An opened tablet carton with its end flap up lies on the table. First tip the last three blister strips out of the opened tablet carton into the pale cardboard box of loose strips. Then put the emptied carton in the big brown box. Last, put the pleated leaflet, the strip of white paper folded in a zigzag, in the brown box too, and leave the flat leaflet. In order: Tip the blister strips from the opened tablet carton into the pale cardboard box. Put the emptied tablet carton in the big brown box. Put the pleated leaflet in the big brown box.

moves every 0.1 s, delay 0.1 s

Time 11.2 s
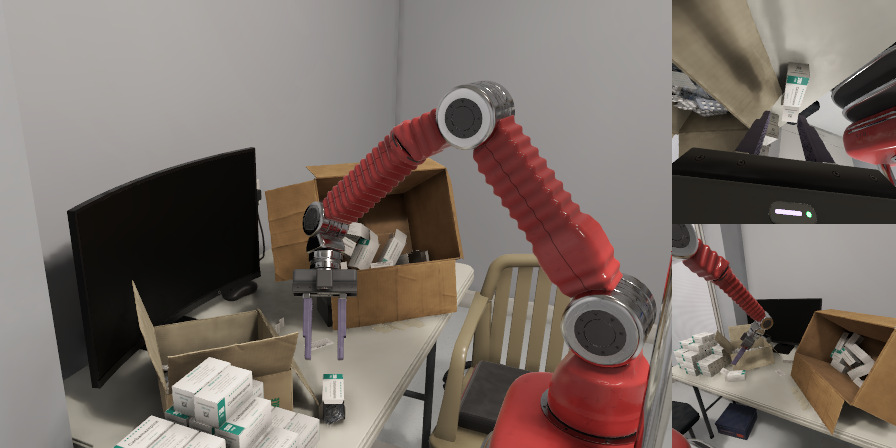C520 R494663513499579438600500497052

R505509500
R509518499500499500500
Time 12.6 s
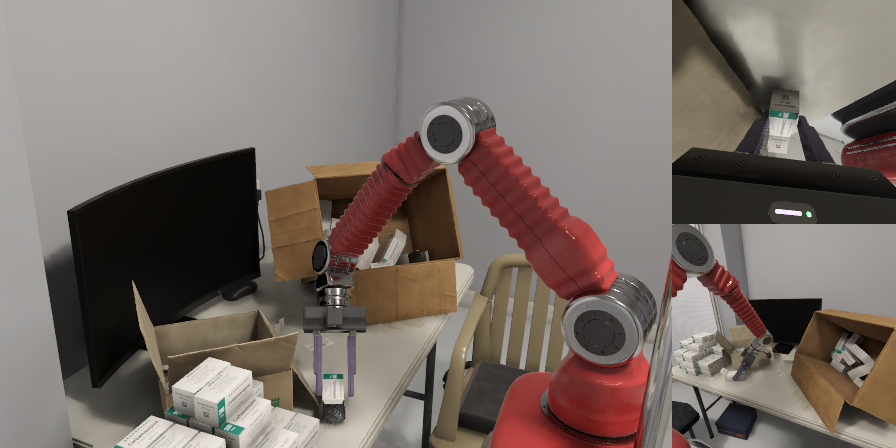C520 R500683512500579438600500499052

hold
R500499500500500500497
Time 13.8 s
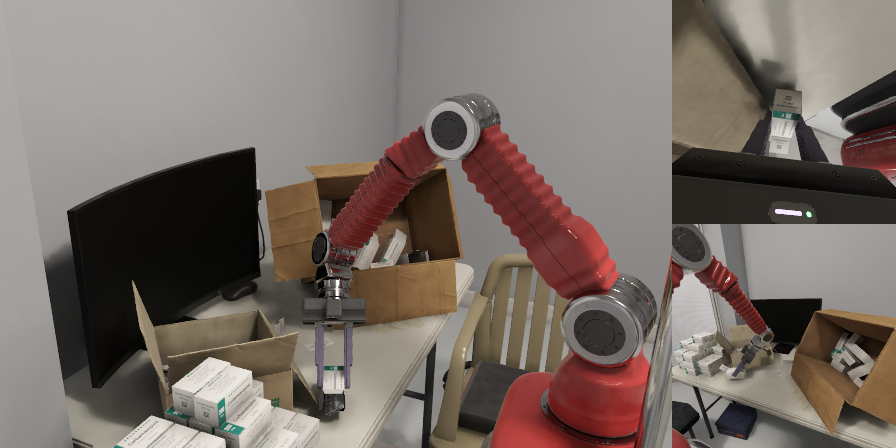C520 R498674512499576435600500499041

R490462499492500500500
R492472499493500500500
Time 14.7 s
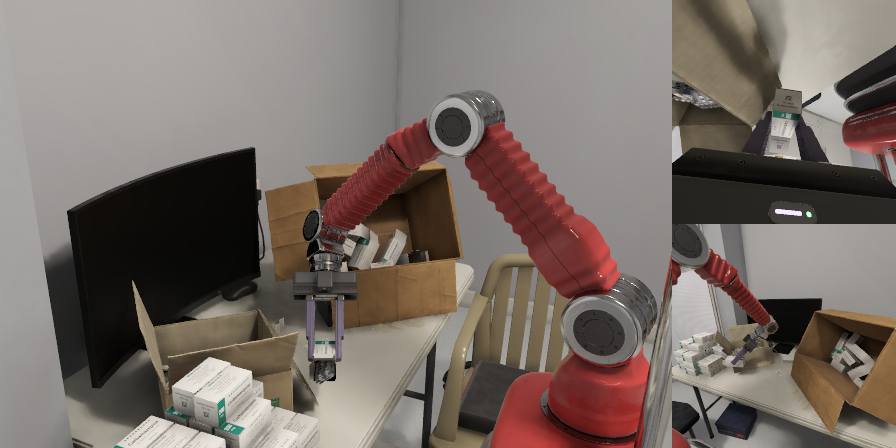C520 R495662512499570428600500499041

hold
hold
R501489506502503500500
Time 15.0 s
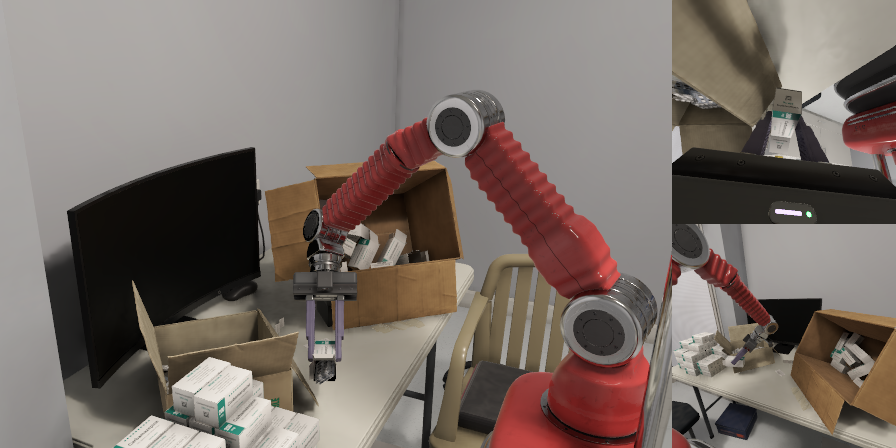C520 R495662512499570428600500499041

R500479514504507499500
R495469524506511500500
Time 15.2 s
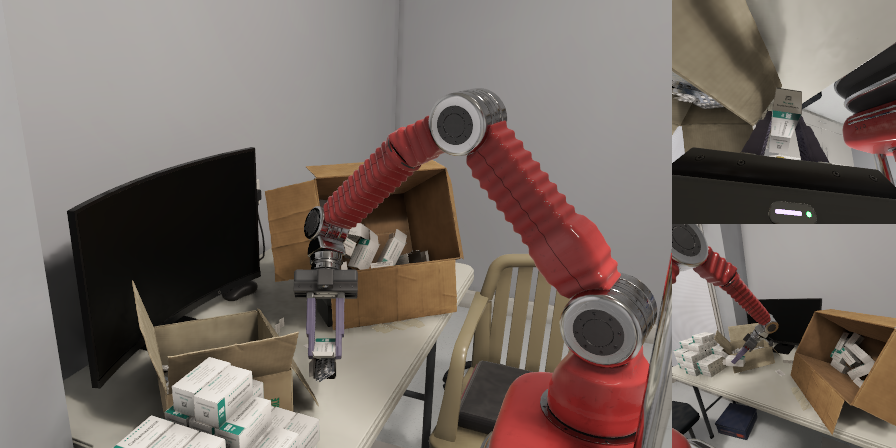C520 R495660513497571429600500496041

R486468529508514500500
R474470531510517502500
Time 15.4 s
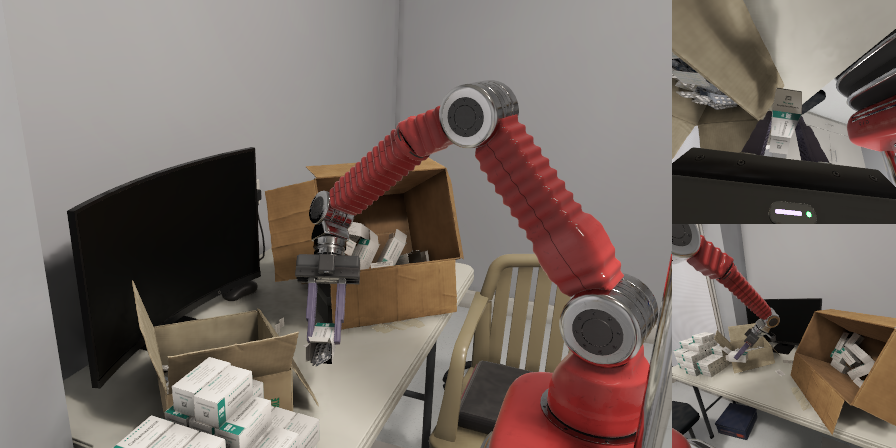C520 R492652520490575435599500485041

R462476529510517503500
R452482527510517504500
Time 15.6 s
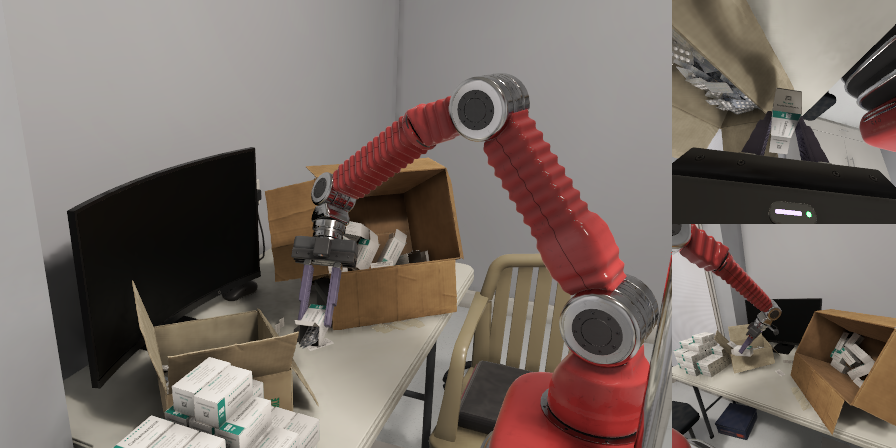C520 R487648525483578440597503476041

R446486524510516504500
R448489518512515502500
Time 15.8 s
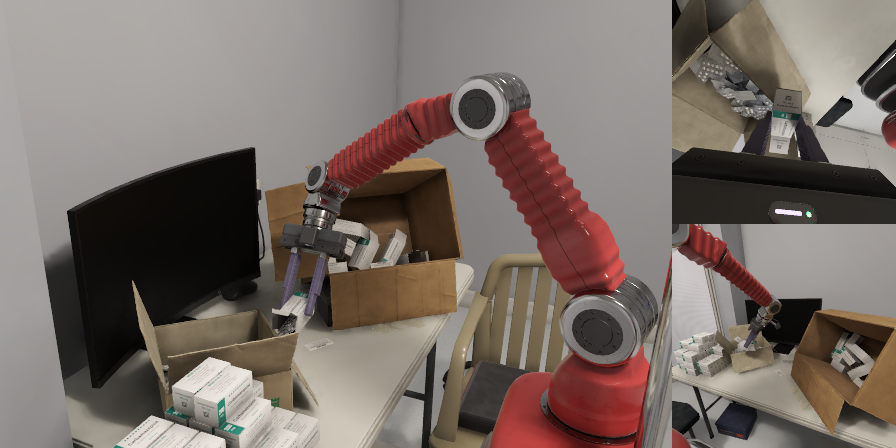C520 R474644531473582450592508463041

R453492513514513500500
R466495505516510497500
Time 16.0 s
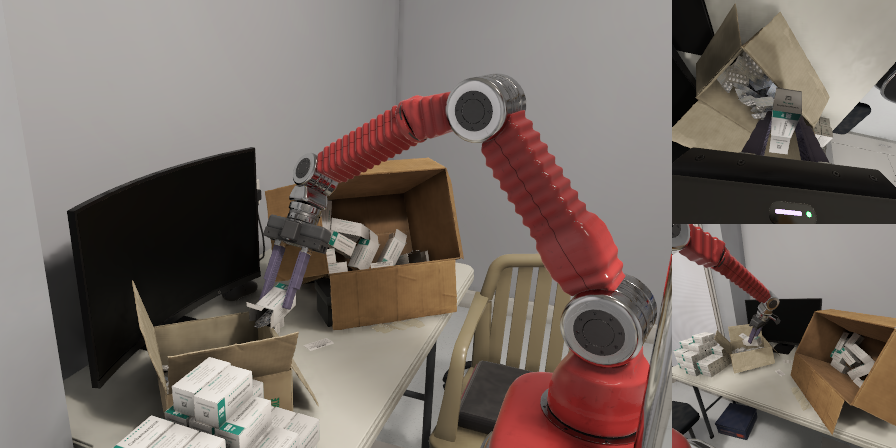C520 R466643534469585458589511457041

R479497500518506494500
R487498495519504492500
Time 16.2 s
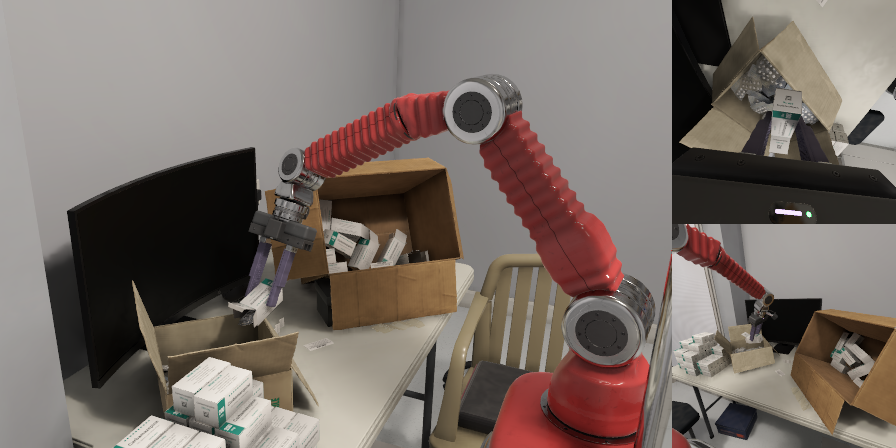C520 R459642534471592473587514452041

R490499494519503491500
R491499494519502490500
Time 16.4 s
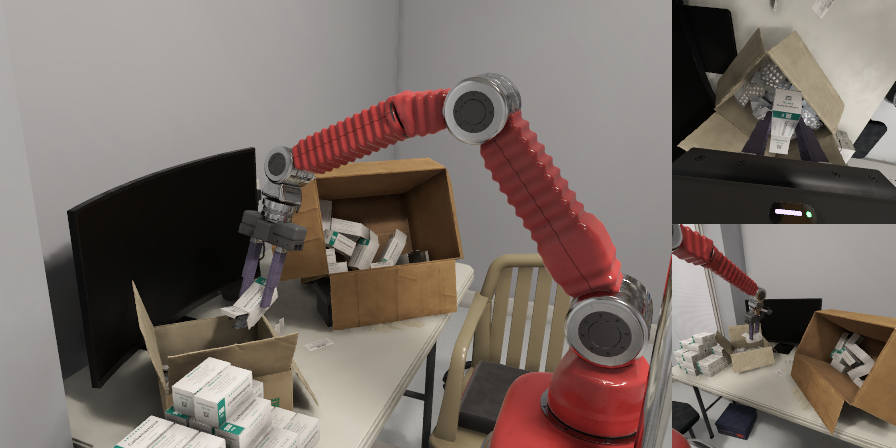C520 R457642533476596486587514452041

R491499494518502490500
R491499493518502490500
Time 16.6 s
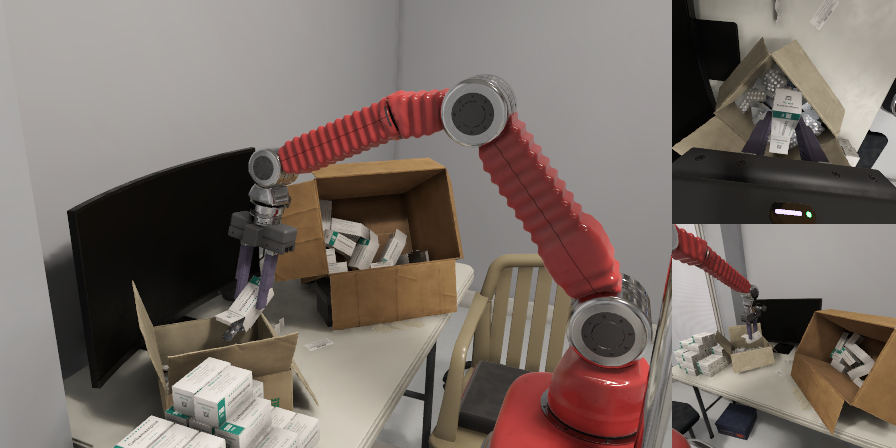C520 R456642532481598495587514453041

R492499494518502490500
R492499494518502489500
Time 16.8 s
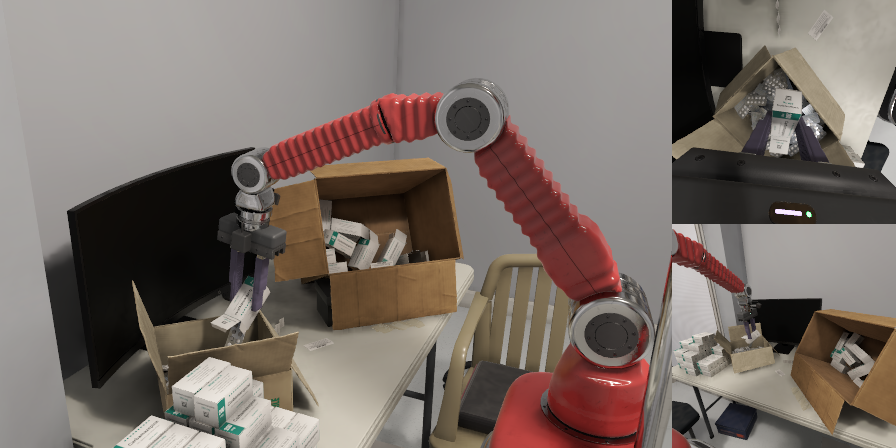C520 R453642530490599511588514454041

R492498495517502490500
R492497495516502491500
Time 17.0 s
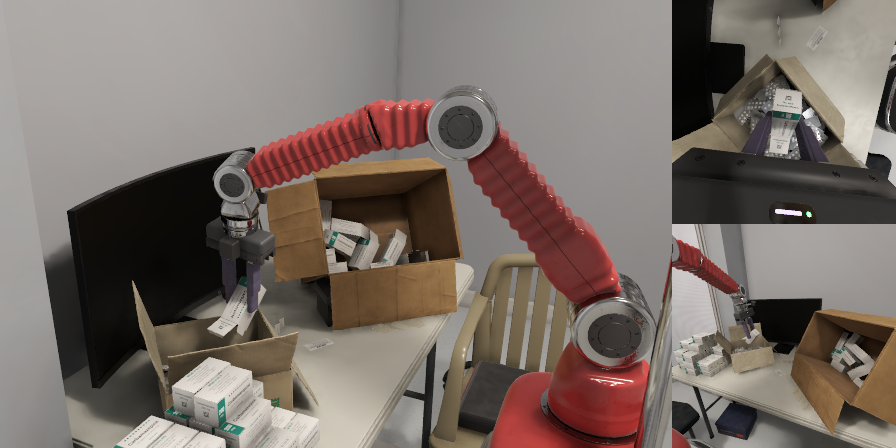C520 R452642529496598520588513454041

R494496496514502493500
R495496496511502494500
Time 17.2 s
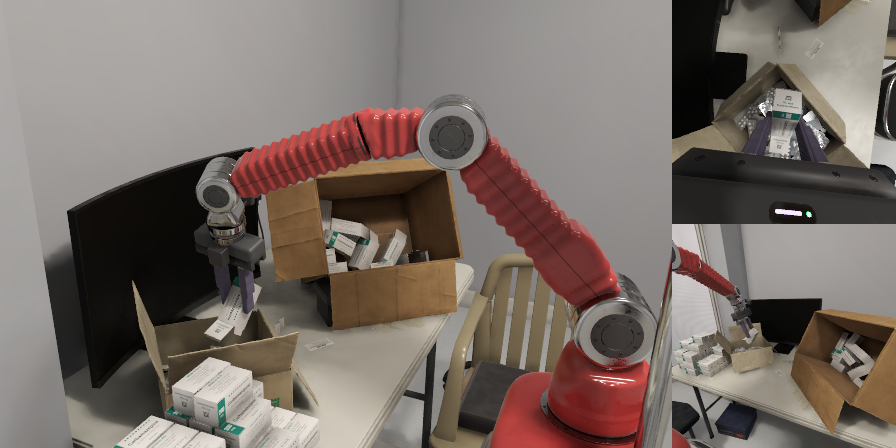C520 R450642528502595530588513454041

R496496497509502496500
R498497499
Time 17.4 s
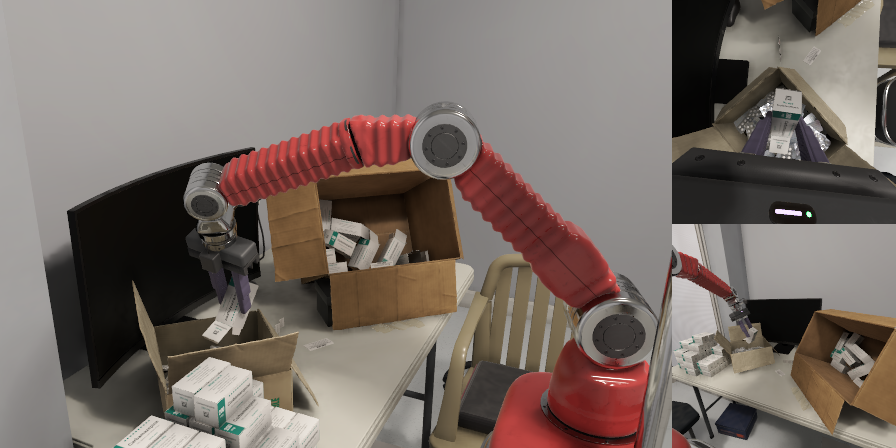C520 R450641528506593537588513454041

hold
R501499501500500500500
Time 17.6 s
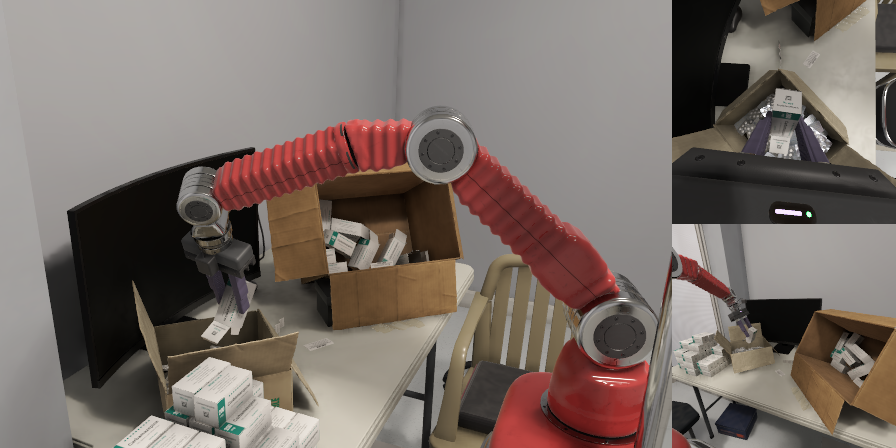C520 R449641528507591540587513453041

hold
hold
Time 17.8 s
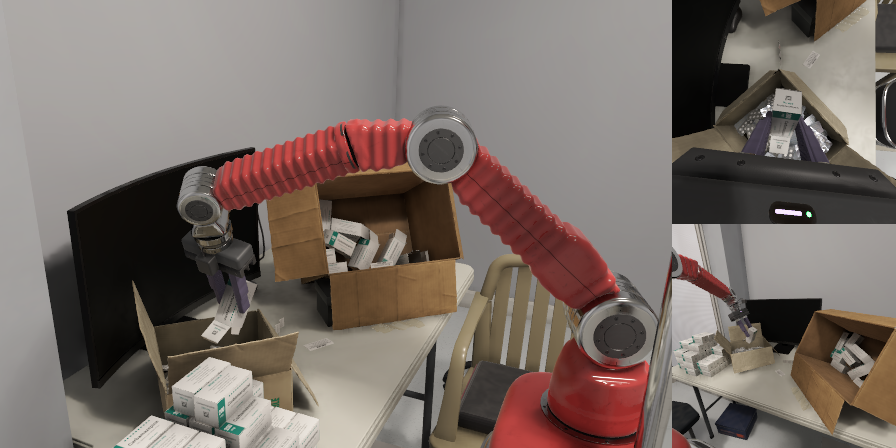C520 R449641528508591540587513453041

R500497500
R500489500497500503500
R501480503495501507500
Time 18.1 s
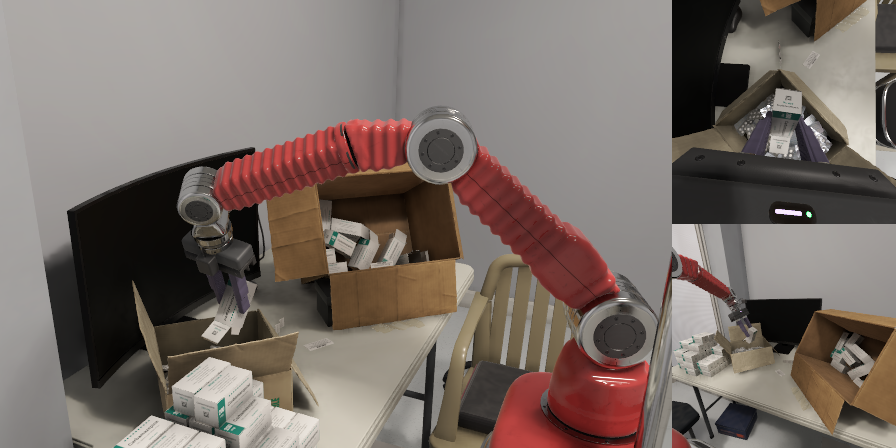C520 R449641528507591540587513453041

R507474514496502511500
R513476526498504514500
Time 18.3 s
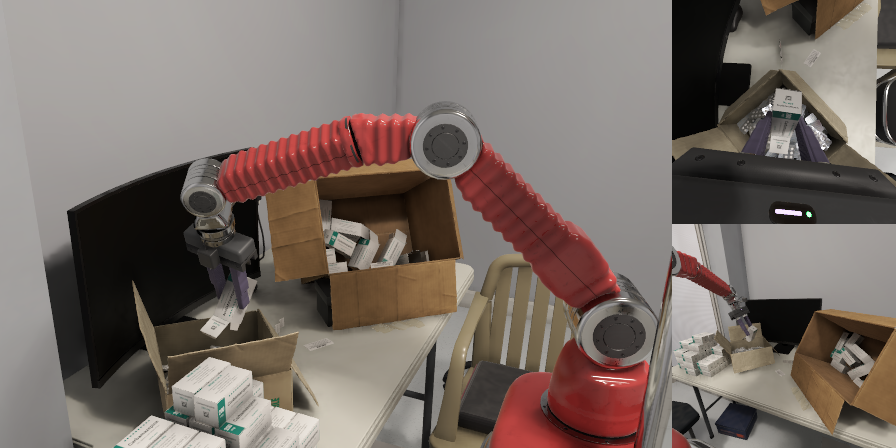C520 R449636529502593536586517452041

R522481538501506517500
R529486543504507518500
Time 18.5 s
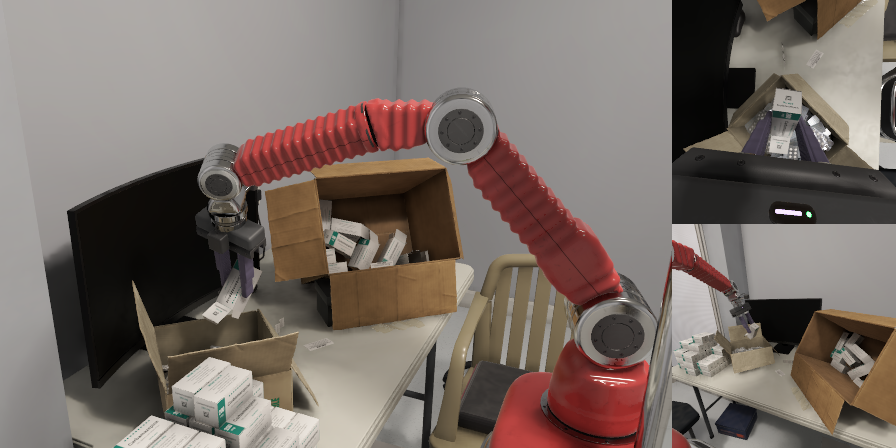C520 R451632533496593535584523450041

R537490542505507518500
R541492539504507519500
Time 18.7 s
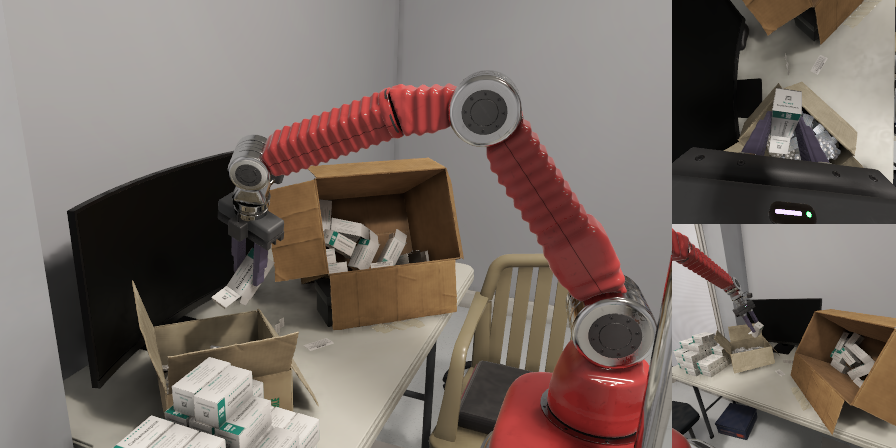C520 R459629544483591539576537446041

R545495535501508518500
R548498532499509517500
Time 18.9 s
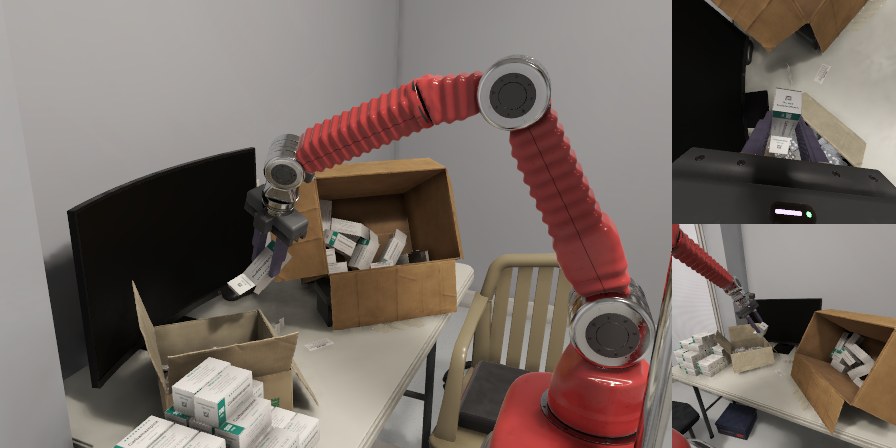C520 R465628550476588542569546444041

R548501532498511516500
R548503533496513514500
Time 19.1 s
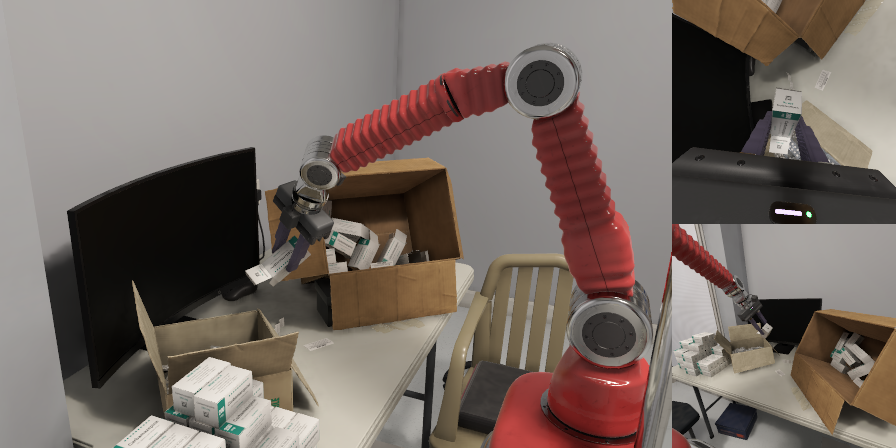C520 R475628557468584543559553440041

R547504535495514512500
R546504537495516511500
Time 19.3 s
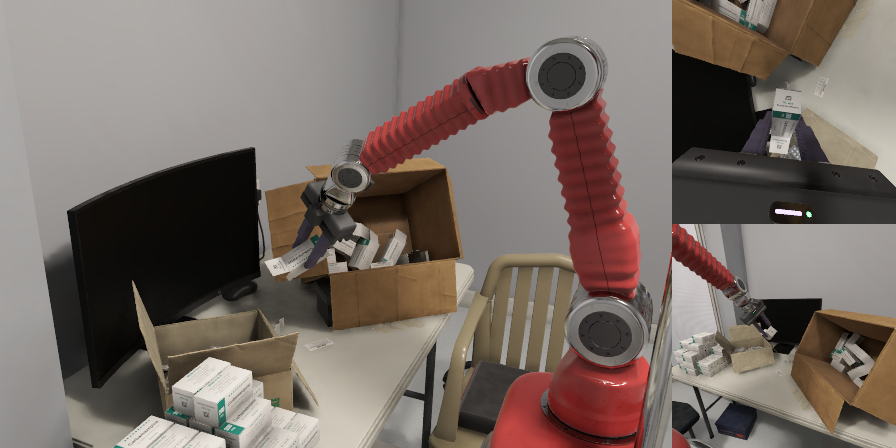C520 R484629564462582544548558434041

R544503539495517510500
R542504542494518509500
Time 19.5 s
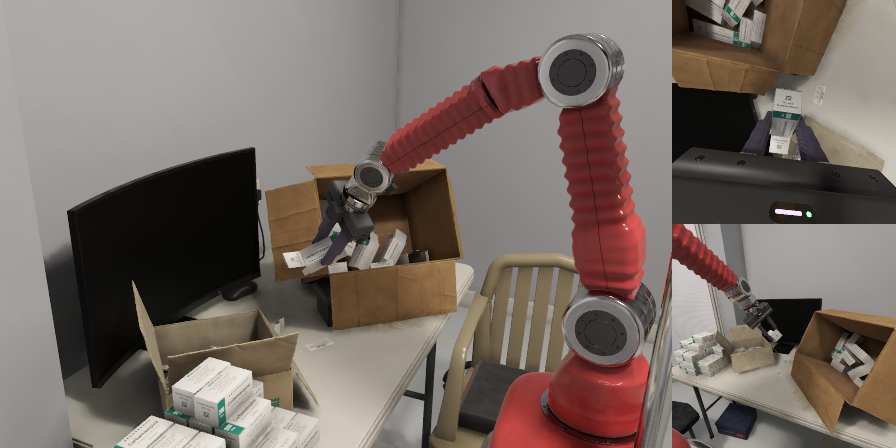C520 R496630573460580545532558425041

R541503544494518508500
R540504545495519508500
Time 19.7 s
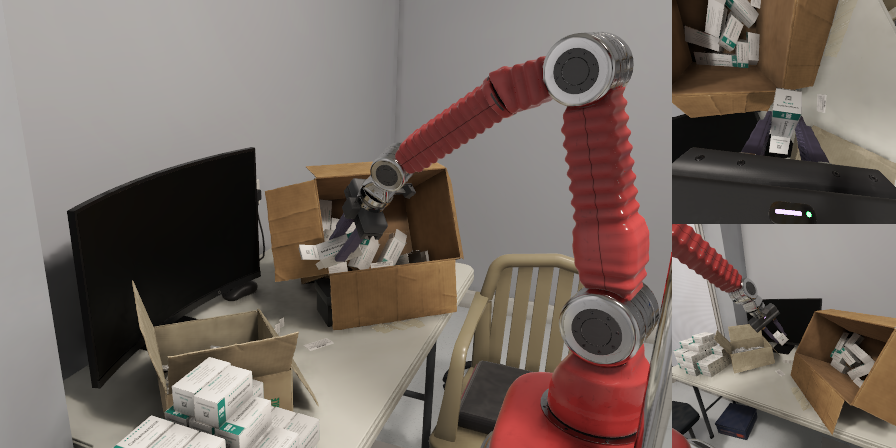C520 R503630580460579546522557421041

R539504547495519507500
R537506548494519505500
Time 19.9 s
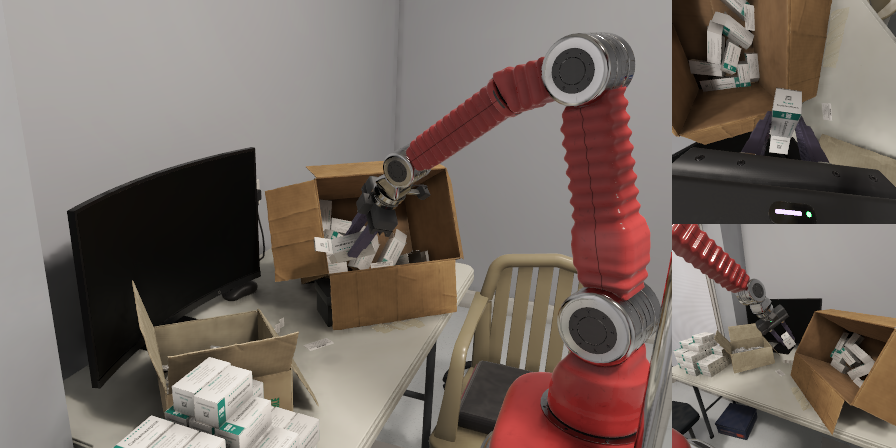C520 R513632591462579549504554416041

R533508551493518504500
R529511551491518503500
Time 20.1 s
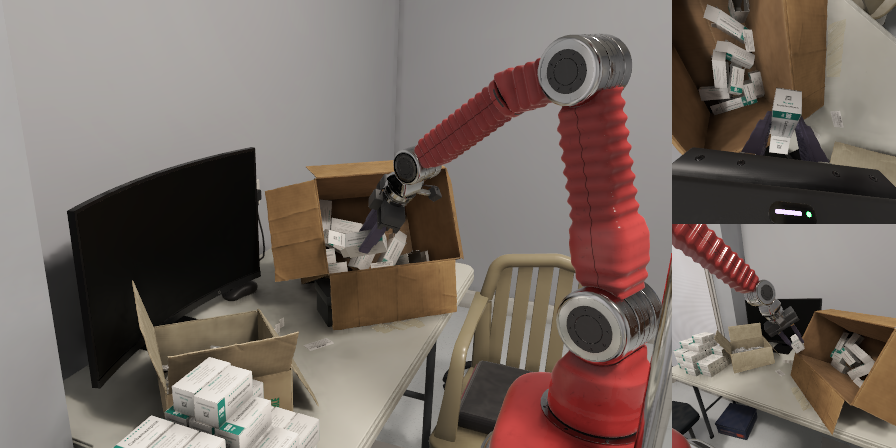C520 R520633601466580549491550414041

R522516552489517501500
R517520552488516500500
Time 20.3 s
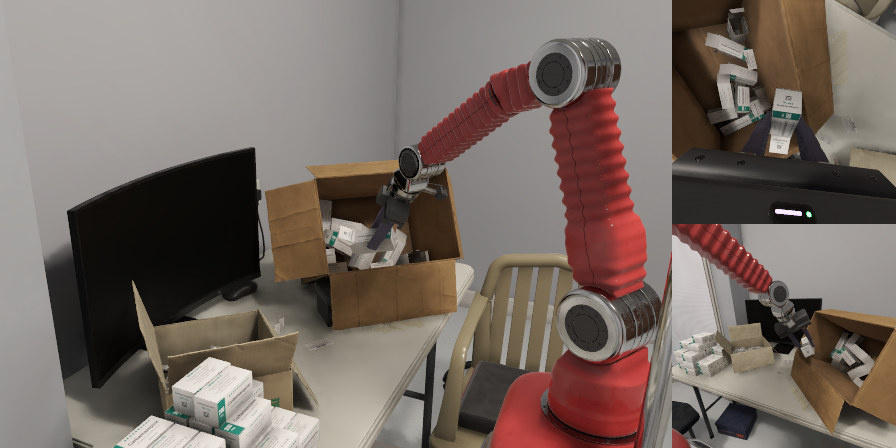C520 R526636612470583547479543412041

R514525550487515499500
R512527546487513500500
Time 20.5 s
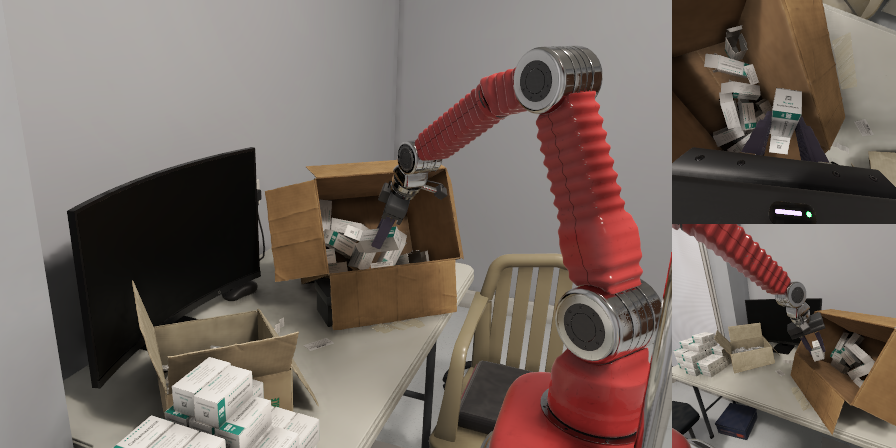C520 R528640620474586544472537411041

R508530536489509499500
R504530525492506499520
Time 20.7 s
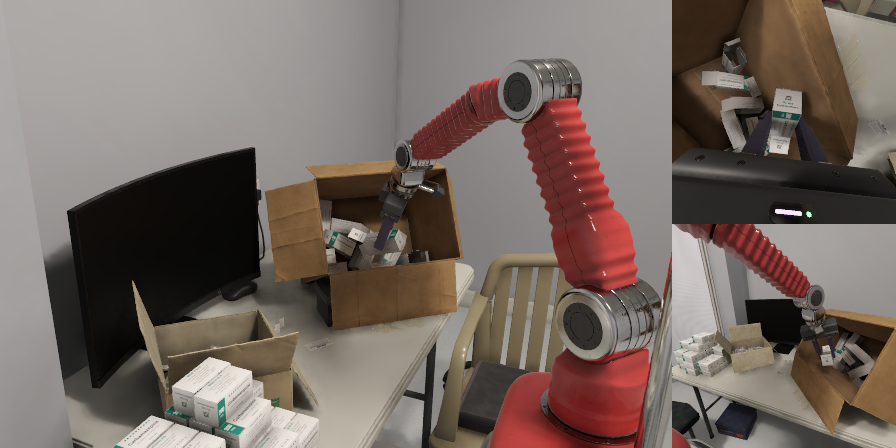C520 R531645630478590537464528411041

R501526514494503499500
R500520508
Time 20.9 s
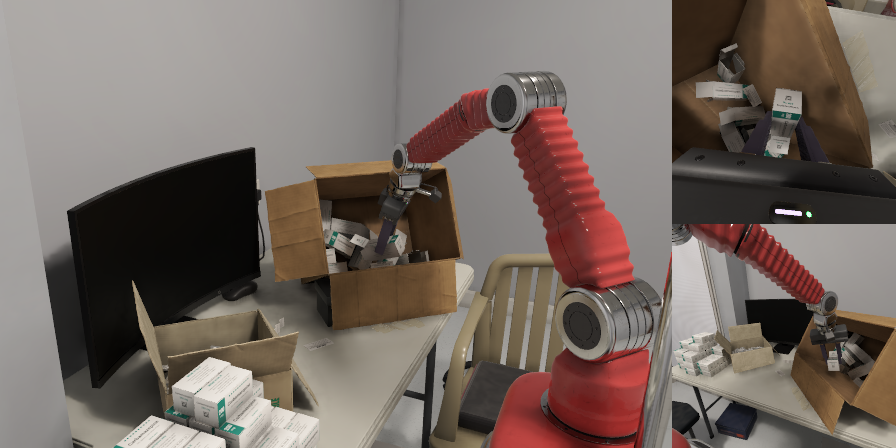C520 R532654636480593531459521411041

R499511504499500500500
R499504501
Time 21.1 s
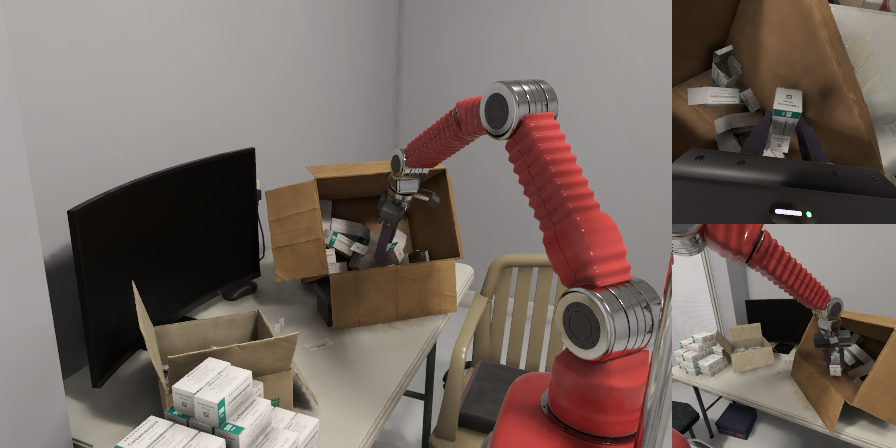C520 R532657637481594529459520411052

hold
hold
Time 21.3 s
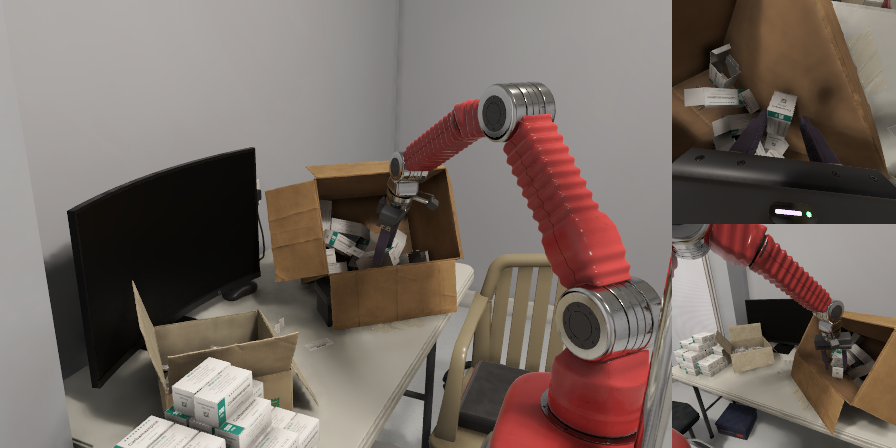C520 R531658638481594529459519411061

hold
hold
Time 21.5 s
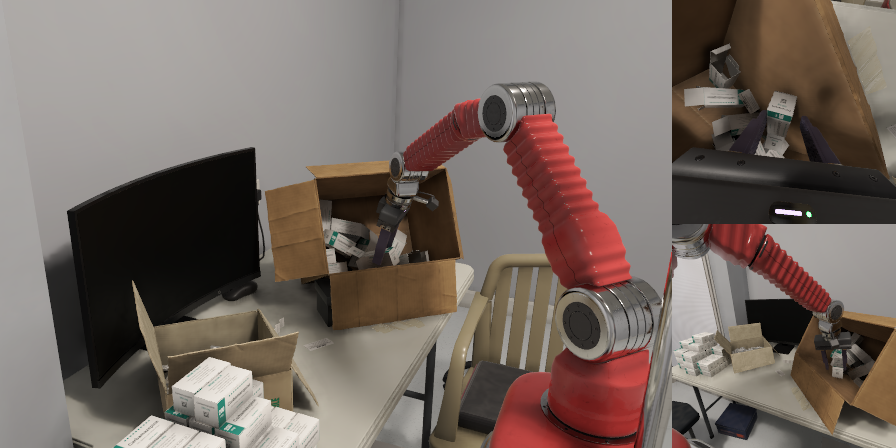C520 R531658638481594529459519411061

R502488495
R505477490500499499500
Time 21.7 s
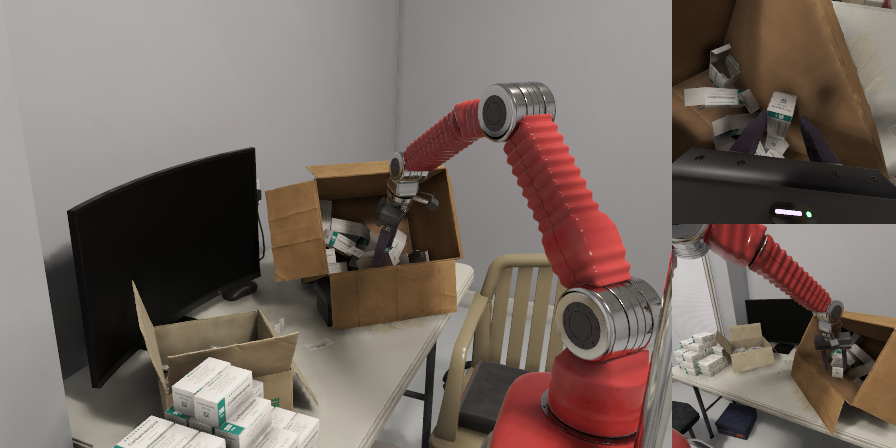C520 R531658638481594529459520411061

R508470484504497496500
R510472482507494494500
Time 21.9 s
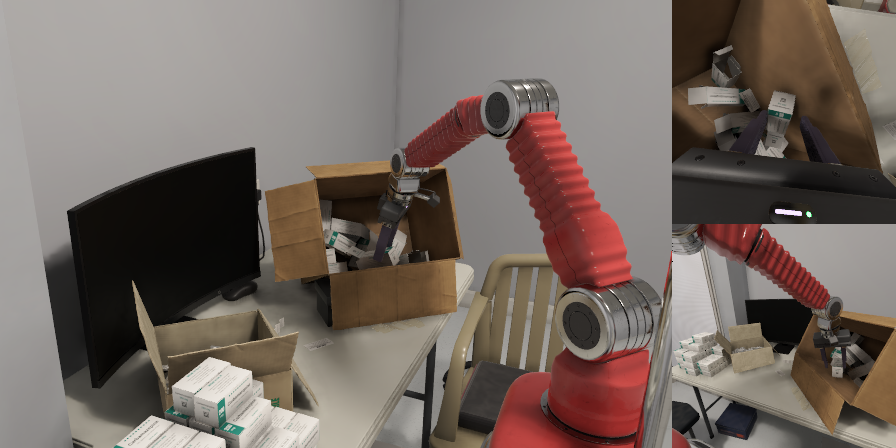C520 R533652635481594530460520411061

R508478481510491492500
R506486483512488491500
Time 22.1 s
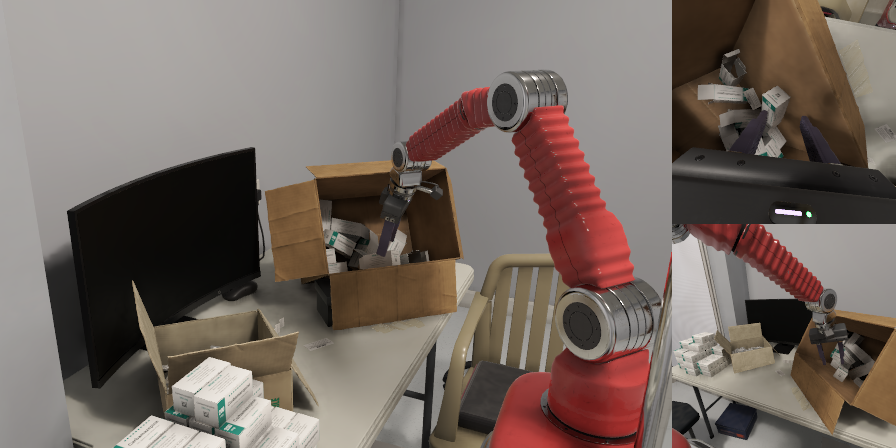C520 R535647631484592535466528410061

R499492482512486491500
R494492481511485491500
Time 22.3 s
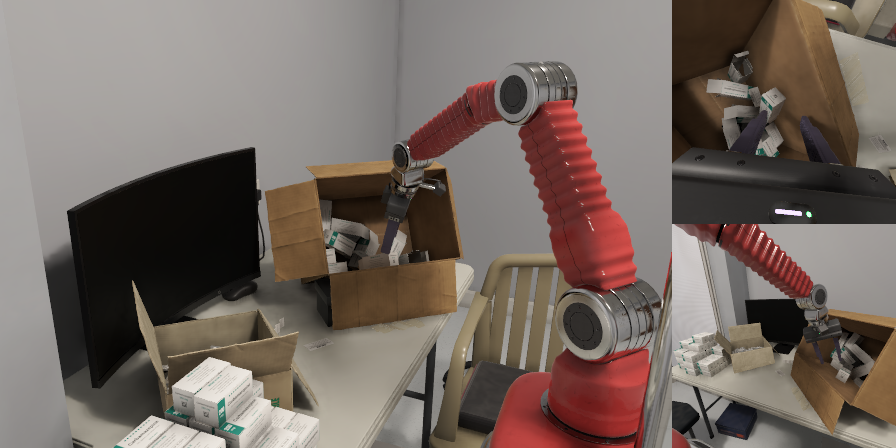C520 R535645629486591540473535410061

R485492479509484491500
R479491476508484491500
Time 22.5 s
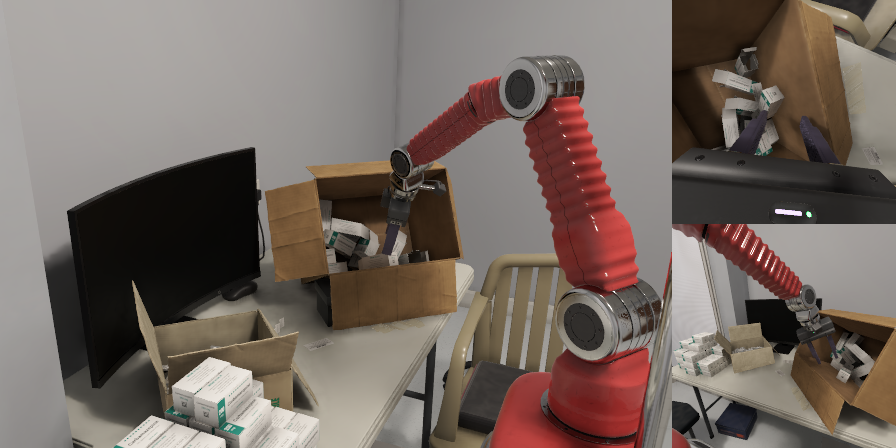C520 R534644625487588546485544411061

R473490473506483490500
R469488470505483489500
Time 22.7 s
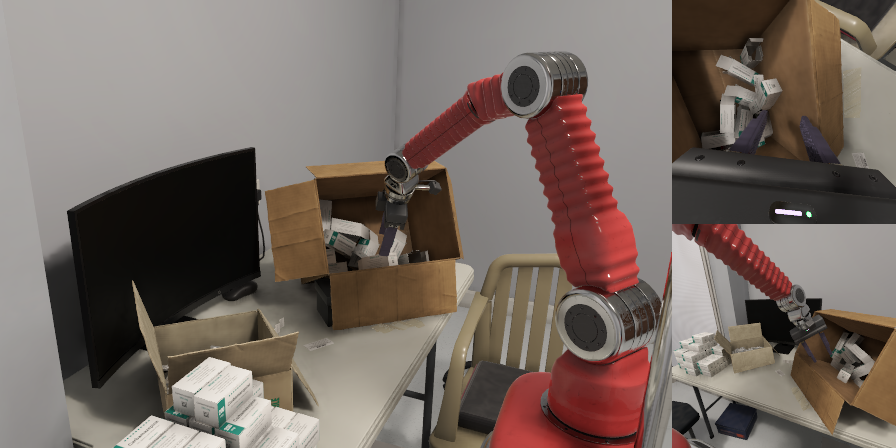C520 R530642620487586549499550413061

R466485469504484487500
R464483468504485487500
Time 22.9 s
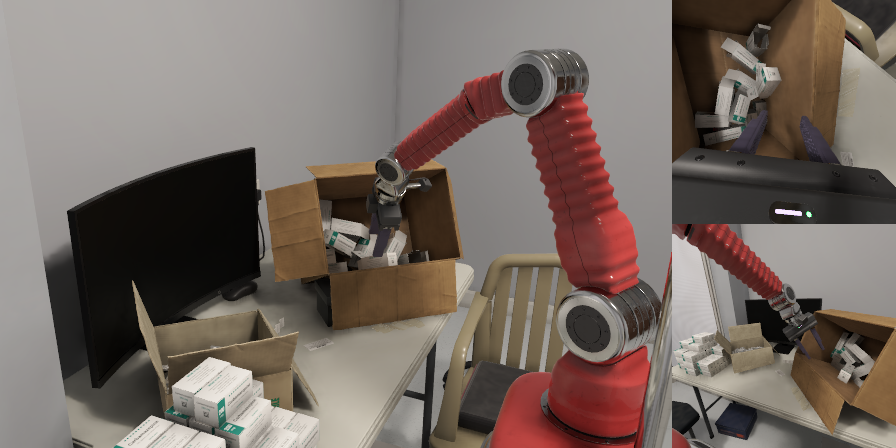C520 R524640614488585551513552416061

R462482469503486486500
R461483470503486486500
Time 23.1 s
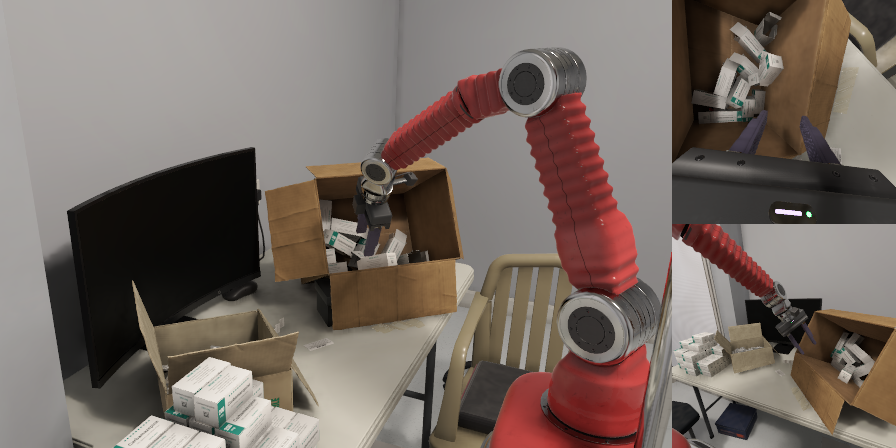C520 R516637607491585553527553420061

R460489474502486485500
R461495478502486485473
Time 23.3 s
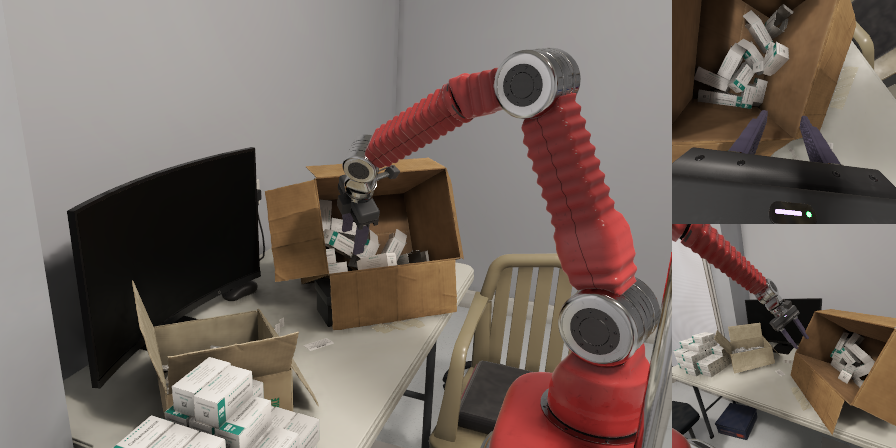C520 R506633599495584554543551426061

R461503483501486485500
R461509485500486486500
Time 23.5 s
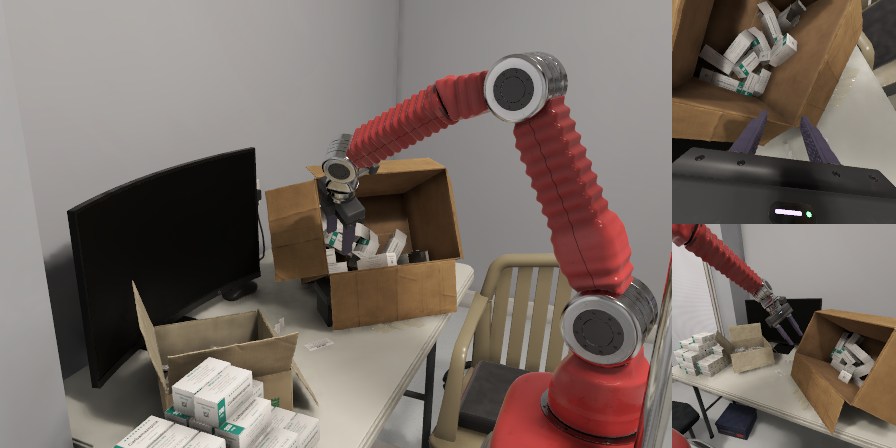C520 R500633596498584555553547429061

R461516487498486486500
R461520488498485486500
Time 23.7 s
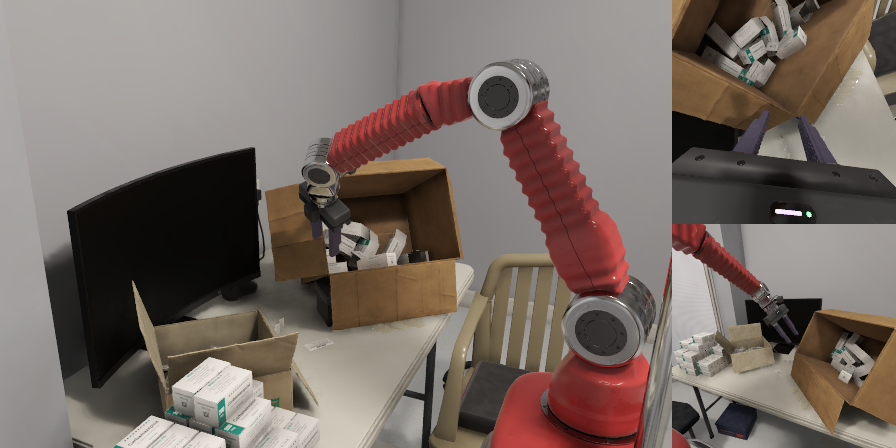C520 R492634593501584555564541435051

R463527489497485486500
R465531490496486486500
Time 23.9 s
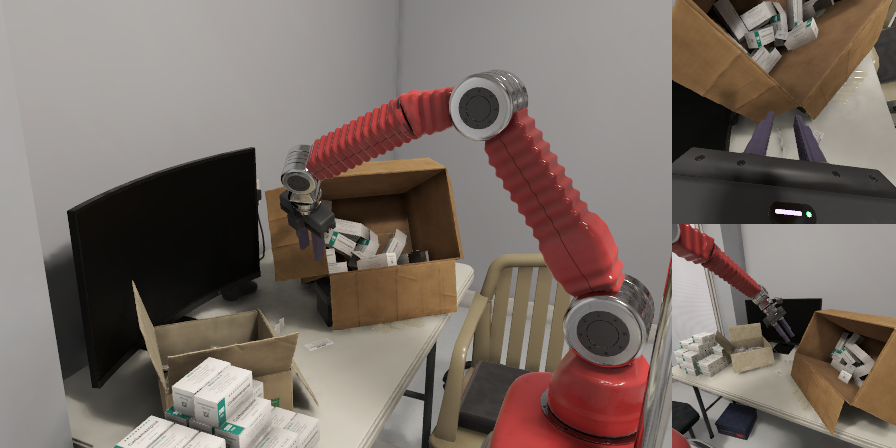C520 R482640590505584553577531444034

R467536490495486486500
R469539490495486487500
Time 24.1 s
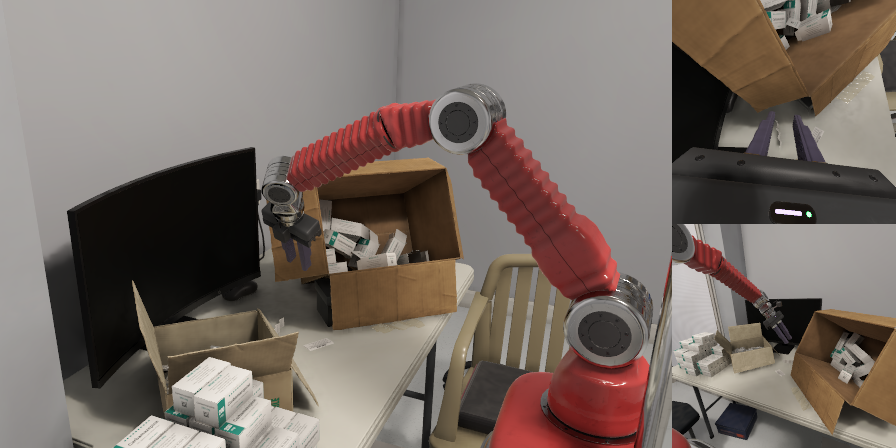C520 R475647588509585551585521451034

R474539490495487488500
R478536491495488490500
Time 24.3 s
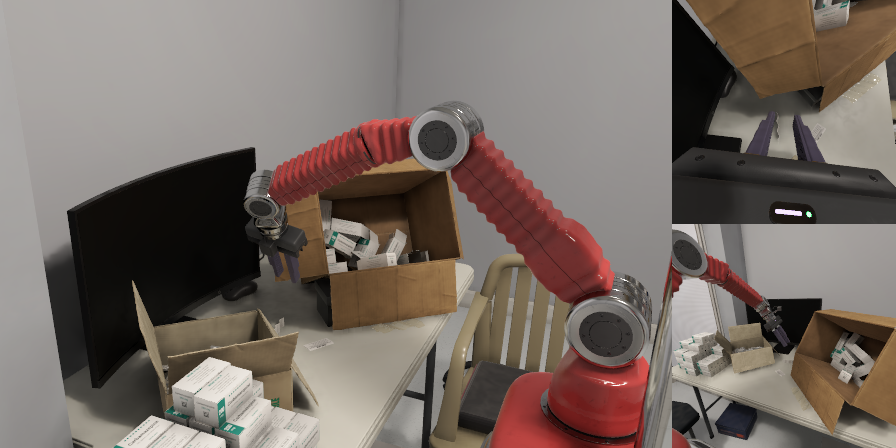C520 R470653586512586550589513457034

R484529493496490492500
R490521495497493495500
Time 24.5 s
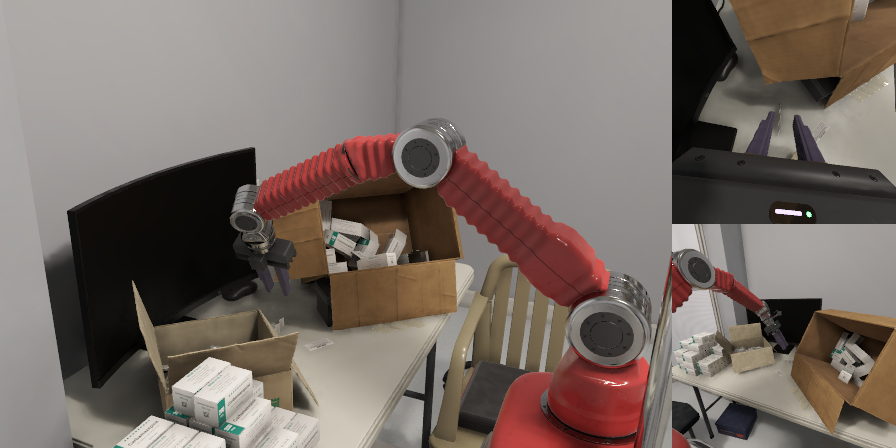C520 R465663584515587547594502466034

R495510496
hold
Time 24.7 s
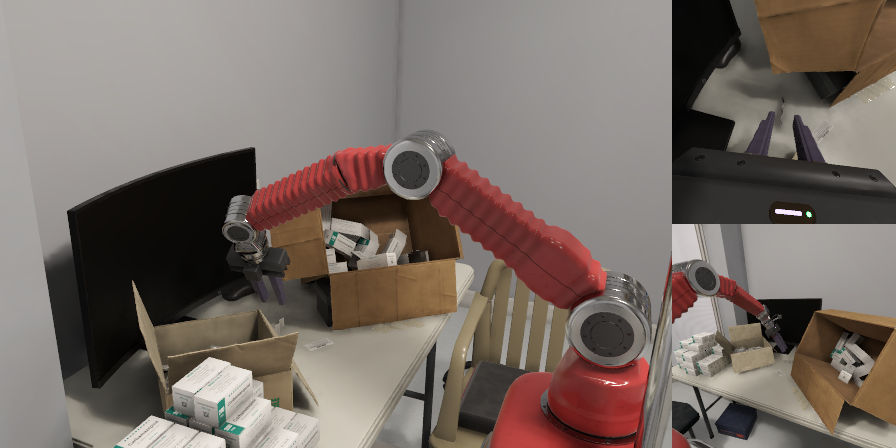C520 R463666583516587547595499470034

R500499500
R500499500500500500500
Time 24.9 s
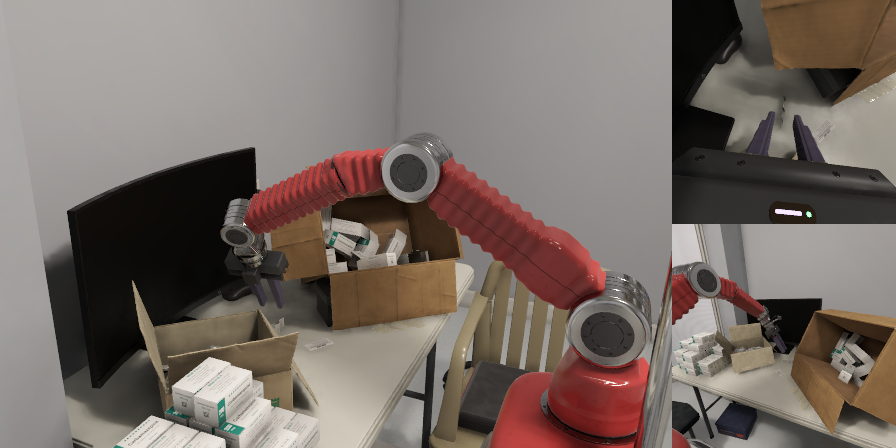C520 R463667583515587546596499470034

hold
hold
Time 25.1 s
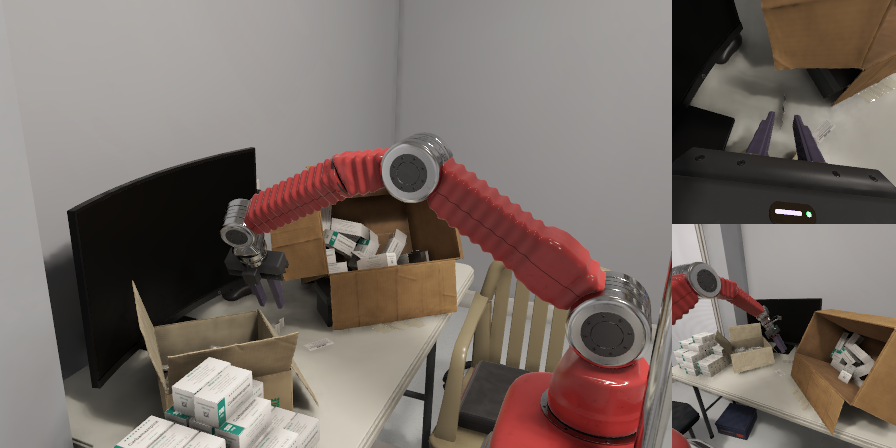C520 R462667583516587546596499471034

R502506504
R503515508500500500488
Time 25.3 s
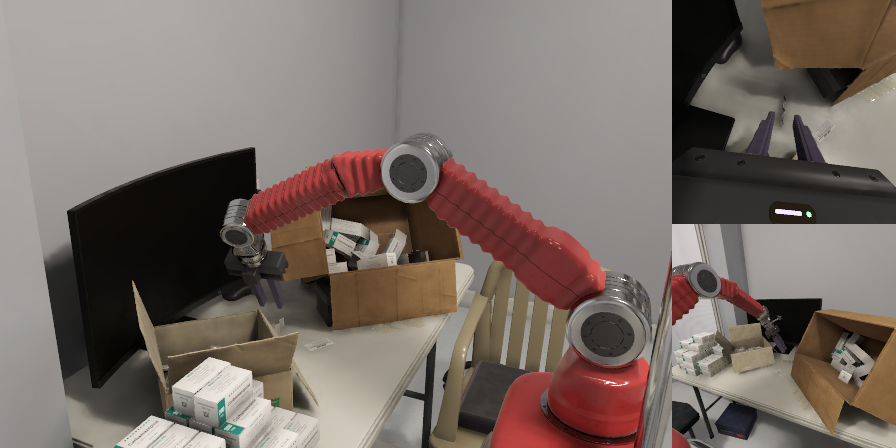C520 R462667583516587546596499471034

R504525513
R504529515
